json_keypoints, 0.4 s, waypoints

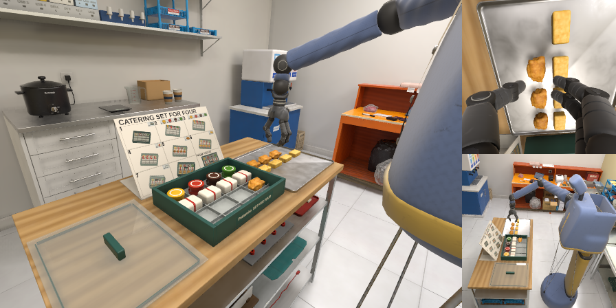R 760 -555 100, -1 1 -100, -100 9 1, 50, tips 0 -37 177, 15 35 178, -15 35 178. Base. Camera 132 407 471, 65 -66 -37, -71 -71 3
{"arm": {"points": [760.6, -556.8, 220.3, 794.7, -558.4, 100.0, 725.0, -552.1, 100.6], "thumb": [0.0, -37.1, 176.5], "index": [15.2, 35.3, 177.8], "middle": [-15.2, 35.3, 177.7]}, "base": [0.0, 0.0, 0.000]}

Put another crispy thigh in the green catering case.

{"arm": {"points": [774.2, -579.0, 219.6, 806.3, -582.2, 98.8, 736.5, -575.2, 100.5], "thumb": [0.0, -37.3, 176.5], "index": [15.2, 35.5, 177.8], "middle": [-15.2, 35.5, 177.6]}}
